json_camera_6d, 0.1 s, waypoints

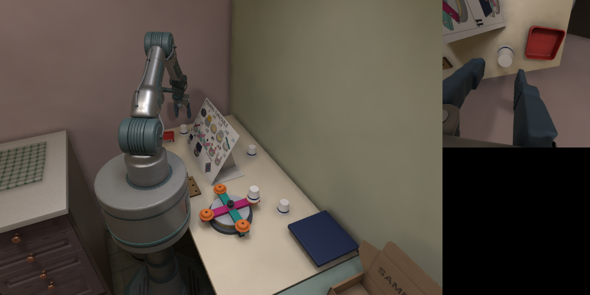R -258 -195 1696, -11 66 74, -99 -12 -4, 57. Base. Camera 1022, 0 -79 -61
{"arm": {"position": [-0.258, -0.195, 1.696], "rotation": [-0.061, 0.741, -0.669, -0.992, -0.122, -0.045], "gripper": 0.057}, "base": [0.000, 0.000, 0.000]}

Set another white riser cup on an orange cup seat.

{"arm": {"position": [-0.260, -0.154, 1.746], "rotation": [-0.086, 0.756, -0.649, -0.990, -0.136, -0.027], "gripper": 0.057}, "base": [0.001, 0.001, 0.000]}
